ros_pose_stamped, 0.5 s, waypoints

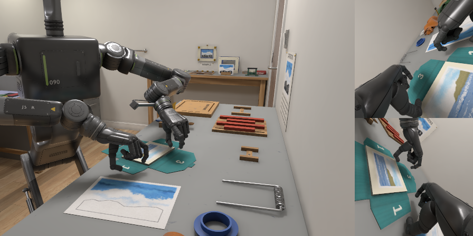R 496 41 821, 30 13 -94, 45 86 26, 38, tips 15 11 113, 15 83 114, 6 44 75, -10 40 66, -21 39 59. L 483 220 830, 27 3 -96, -95 16 -26, 37, tips 15 -11 114, 15 -83 114, 6 -44 75, -10 -41 66, -21 -39 60. Base. Camera 1109 -300 1177, -73 62 -29, 64 77 0
right_pose: {position: {x: 0.4965, y: 0.0409, z: 0.8215}, orientation: {x: 0.249, y: 0.954, z: 0.102, w: 0.131}}
right_gripper: {position: 0.0375}
right_thumb: {thumb_x: 0.0150, thumb_y: 0.0108, thumb_z: 0.1131}
right_index: {index_x: 0.0155, index_y: 0.0832, index_z: 0.1140}
right_middle: {middle_x: 0.0062, middle_y: 0.0435, middle_z: 0.0747}
right_ring: {ring_x: -0.0098, ring_y: 0.0402, ring_z: 0.0658}
right_little: {little_x: -0.0210, little_y: 0.0394, little_z: 0.0593}
left_pose: {position: {x: 0.4835, y: 0.2200, z: 0.8302}, orientation: {x: -0.642, y: 0.755, z: -0.078, w: 0.111}}
left_gripper: {position: 0.0372}
left_thumb: {thumb_x: 0.0151, thumb_y: -0.0110, thumb_z: 0.1138}
left_index: {index_x: 0.0150, index_y: -0.0830, index_z: 0.1145}
left_middle: {middle_x: 0.0062, middle_y: -0.0435, middle_z: 0.0748}
left_ring: {ring_x: -0.0100, ring_y: -0.0407, ring_z: 0.0662}
left_little: {little_x: -0.0210, little_y: -0.0394, little_z: 0.0599}
base: {forward: 0.0000, left: 0.0000, turn_left: 0.000}

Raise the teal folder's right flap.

right_pose: {position: {x: 0.4911, y: 0.0446, z: 0.8114}, orientation: {x: 0.249, y: 0.954, z: 0.102, w: 0.131}}
right_thumb: {thumb_x: 0.0144, thumb_y: 0.0106, thumb_z: 0.1138}
right_index: {index_x: 0.0155, index_y: 0.0833, index_z: 0.1139}
right_middle: {middle_x: 0.0062, middle_y: 0.0436, middle_z: 0.0750}
right_ring: {ring_x: -0.0098, ring_y: 0.0395, ring_z: 0.0657}
right_little: {little_x: -0.0207, little_y: 0.0394, little_z: 0.0593}
left_pose: {position: {x: 0.4748, y: 0.2176, z: 0.8116}, orientation: {x: -0.642, y: 0.755, z: -0.078, w: 0.111}}
left_thumb: {thumb_x: 0.0143, thumb_y: -0.0111, thumb_z: 0.1133}
left_index: {index_x: 0.0150, index_y: -0.0829, index_z: 0.1139}
left_ring: {ring_x: -0.0101, ring_y: -0.0409, ring_z: 0.0661}
left_little: {little_x: -0.0207, little_y: -0.0393, little_z: 0.0600}
